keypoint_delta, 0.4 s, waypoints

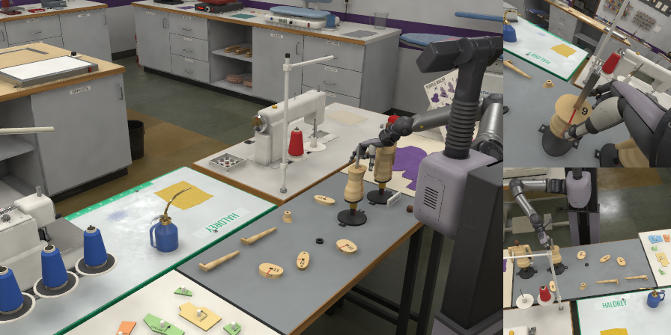R 392 809 1721, -33 90 -27, -67 -2 74, 52, tips 13 -5 105, 12 84 105, 5 37 62, -9 34 56. Base. Camera 1795, 0 43 90, 100 0 0

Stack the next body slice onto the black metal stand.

R510478465486509529528510546t500500500i500500500m500500500r500500500 B500500500
